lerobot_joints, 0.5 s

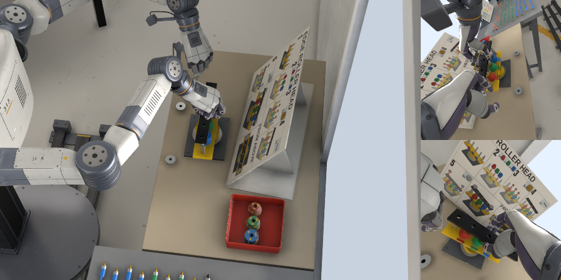R joints 93 -1 -89 72 -122 81 -105, 624 119 136, 0 0 -100, 100 1 0, 27, tips 15 25 124, 23 67 125, 6 67 125, -10 42 56, -22 42 51. L joints 68 57 -55 95 97 -75 -28, 566 259 137, 0 0 -100, -50 87 0, 17, tips 15 -24 124, 16 -70 126, 7 -43 74, -10 -40 66, -22 -39 59. Torso joints 662. Base. Camera 798 -1005 1768, -8 53 -84, 99 13 -1
{"right_j1.pos": 93.3, "right_j2.pos": -1.3, "right_j3.pos": -89.4, "right_j4.pos": 71.8, "right_j5.pos": -122.4, "right_j6.pos": 81.1, "right_j7.pos": -104.8, "right_grip.pos": 28, "right_thumb_x.pos": 15.5, "right_thumb_y.pos": 25.5, "right_thumb_z.pos": 124.0, "right_index_x.pos": 23.0, "right_index_y.pos": 67.3, "right_index_z.pos": 124.9, "right_middle_x.pos": 5.7, "right_middle_y.pos": 67.2, "right_middle_z.pos": 124.9, "right_ring_x.pos": -9.9, "right_ring_y.pos": 42.1, "right_ring_z.pos": 56.1, "right_little_x.pos": -21.8, "right_little_y.pos": 41.7, "right_little_z.pos": 51.1, "left_j1.pos": 68.3, "left_j2.pos": 57.5, "left_j3.pos": -54.7, "left_j4.pos": 94.7, "left_j5.pos": 96.7, "left_j6.pos": -74.6, "left_j7.pos": -27.8, "left_grip.pos": 18, "left_thumb_x.pos": 15.1, "left_thumb_y.pos": -24.1, "left_thumb_z.pos": 124.2, "left_index_x.pos": 15.5, "left_index_y.pos": -69.6, "left_index_z.pos": 125.7, "left_middle_x.pos": 6.6, "left_middle_y.pos": -43.2, "left_middle_z.pos": 73.8, "left_ring_x.pos": -10.2, "left_ring_y.pos": -40.1, "left_ring_z.pos": 65.8, "left_little_x.pos": -21.6, "left_little_y.pos": -38.8, "left_little_z.pos": 59.4, "t1.pos": 661.9, "forward.pos": 0.0, "left.pos": 0.0, "turn_left.pos": 0.0}

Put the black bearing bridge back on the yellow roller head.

{"right_j1.pos": 93.0, "right_j2.pos": -0.8, "right_j3.pos": -89.6, "right_j4.pos": 72.1, "right_j5.pos": -122.6, "right_j6.pos": 80.4, "right_j7.pos": -105.3, "right_grip.pos": 12, "right_thumb_x.pos": 16.4, "right_thumb_y.pos": 44.8, "right_thumb_z.pos": 118.4, "right_index_x.pos": 22.5, "right_index_y.pos": 58.0, "right_index_z.pos": 122.3, "right_middle_x.pos": 6.3, "right_middle_y.pos": 58.2, "right_middle_z.pos": 122.0, "right_ring_x.pos": -10.1, "right_ring_y.pos": 41.6, "right_ring_z.pos": 56.5, "right_little_x.pos": -21.0, "right_little_y.pos": 40.9, "right_little_z.pos": 51.9, "left_j1.pos": 68.3, "left_j2.pos": 57.5, "left_j3.pos": -54.7, "left_j4.pos": 94.7, "left_j5.pos": 96.7, "left_j6.pos": -74.6, "left_j7.pos": -27.8, "left_grip.pos": 18, "left_thumb_x.pos": 15.1, "left_thumb_y.pos": -24.0, "left_thumb_z.pos": 124.2, "left_index_x.pos": 15.0, "left_index_y.pos": -70.1, "left_index_z.pos": 125.7, "left_middle_x.pos": 6.6, "left_middle_y.pos": -43.2, "left_middle_z.pos": 74.0, "left_ring_x.pos": -10.3, "left_ring_y.pos": -40.6, "left_ring_z.pos": 65.6, "left_little_x.pos": -21.4, "left_little_y.pos": -38.8, "left_little_z.pos": 59.5, "t1.pos": 662.0, "forward.pos": 0.0, "left.pos": -0.1, "turn_left.pos": 0.0}
